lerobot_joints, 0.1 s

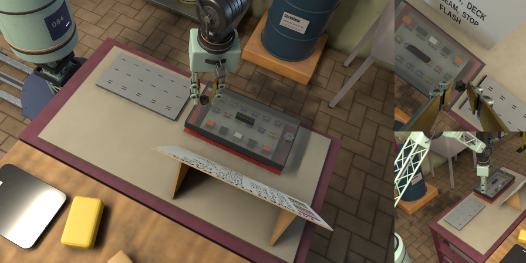R joints 10 42 95 0 44 -131, 839 -146 970, -1 0 -100, -86 -51 0, 39. Torso joints 138. Base. Camera 1022 -716 1800, -16 47 -87, 89 44 8
{"j1.pos": 10.2, "j2.pos": 42.0, "j3.pos": 94.6, "j4.pos": 0.0, "j5.pos": 43.8, "j6.pos": -131.1, "grip.pos": 22, "t1.pos": 137.9, "forward.pos": 0.0, "left.pos": 0.0, "turn_left.pos": 0.0}

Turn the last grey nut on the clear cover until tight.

{"j1.pos": 10.2, "j2.pos": 42.0, "j3.pos": 94.6, "j4.pos": 0.0, "j5.pos": 43.8, "j6.pos": -130.6, "grip.pos": 0, "t1.pos": 137.9, "forward.pos": 0.1, "left.pos": 0.0, "turn_left.pos": 0.0}
